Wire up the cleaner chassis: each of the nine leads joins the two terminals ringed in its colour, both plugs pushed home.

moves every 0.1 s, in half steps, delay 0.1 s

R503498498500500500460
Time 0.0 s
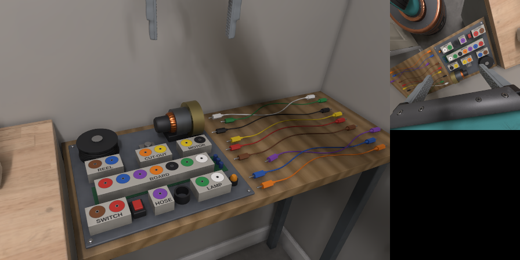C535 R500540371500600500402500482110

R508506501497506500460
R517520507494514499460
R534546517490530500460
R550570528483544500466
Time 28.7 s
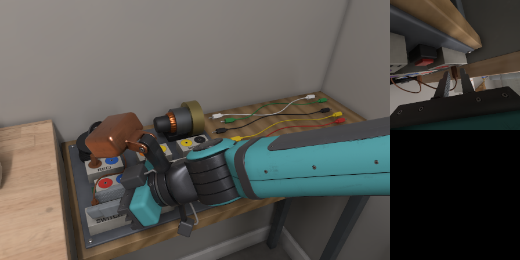C535 R460606343412547510489500401024

R553462492498502487500
R563460489497502478500
R566460490496504471500
R567462494497508468500
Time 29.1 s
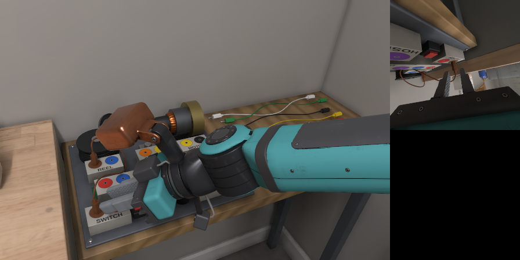C535 R468601342416553509489499401024

R566470502495514465500
R564478511492520461500
R562484518493524459500
R568486530489534454500
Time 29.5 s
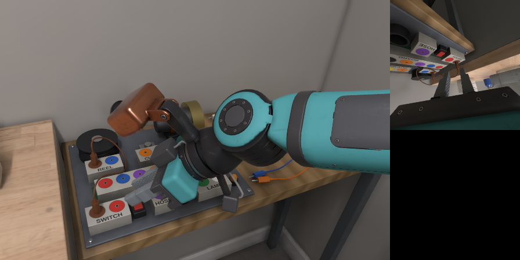C535 R479596342429569512482499402024

R578488545484546450500
R589490560480558448500
R591494566476564449500
R589496570472566454500
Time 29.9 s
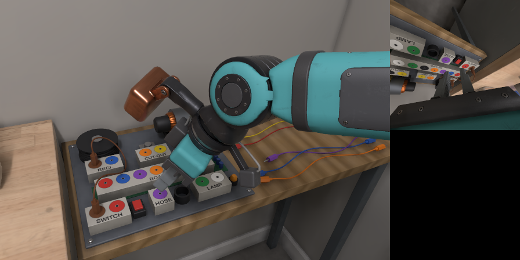C535 R492594349455587519458498409024

R587498571469568456500
R585500572465568461500
R583500571463568465500
R577502570460570472500
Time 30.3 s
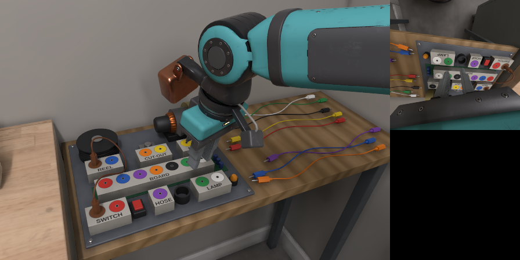C535 R507594361487598514425499434024

R574502570459572477500
R567504567460572485500
R564506565460574489500
R557510563462574495500
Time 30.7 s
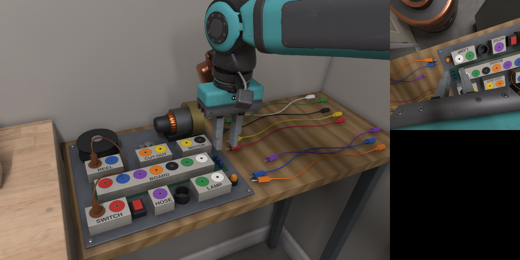C535 R520594374502600491404500471024

R551512562464576498500
R543512560470578502500
R536514558473578504500
R528518554479580508500
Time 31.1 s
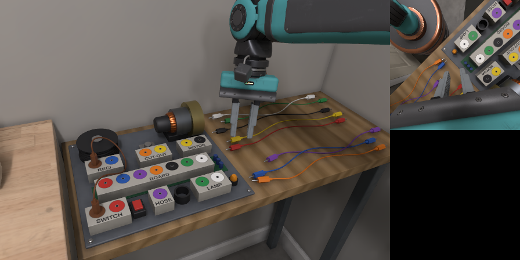C535 R530596385495595470402500518024

R521520551484580509500
R516524550487582509500
R512524548490582510500
R511528544491574509500
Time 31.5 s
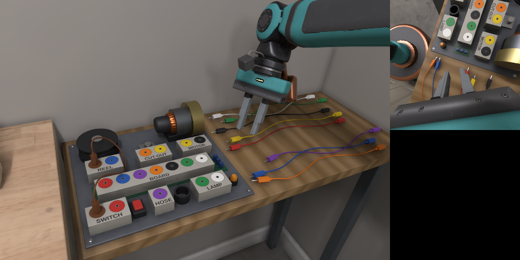C535 R534600395474591467422500562024

R509528537494564509500
R507526527497546507500
R506524518499532506500
R503516508500516503500
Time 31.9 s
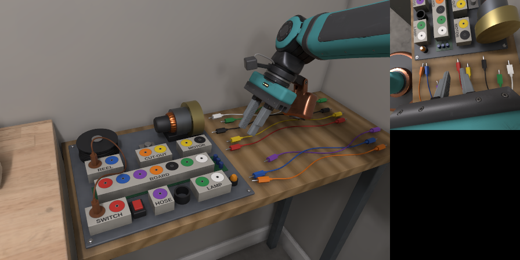C535 R535605402457587477453501588024

hold
hold
hold
hold
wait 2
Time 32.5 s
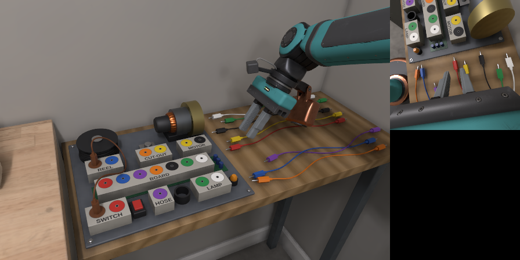C535 R536607403455587480460501592024

R499498498
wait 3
R492512496500500500493
R483526493501500502500
R475540489
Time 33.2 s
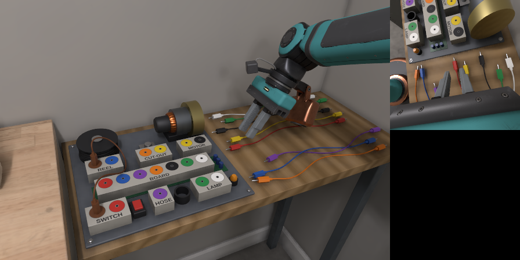C535 R535608403455587480460500592017

R475542489
R480534489
R488524494
hold
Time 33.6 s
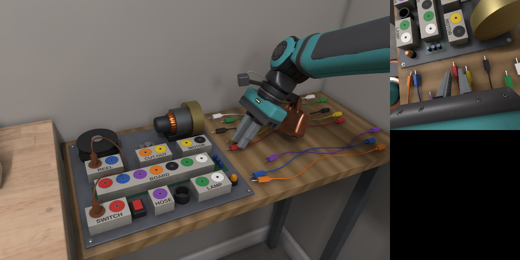C535 R531616401454587480460500591017

R500504497
hold
R502498499500500500483
hold
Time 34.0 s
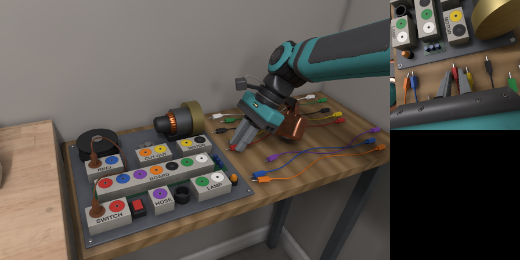C535 R530617401454587480460500591017

hold
hold
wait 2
R504478492502494499500
R507456483502484496500
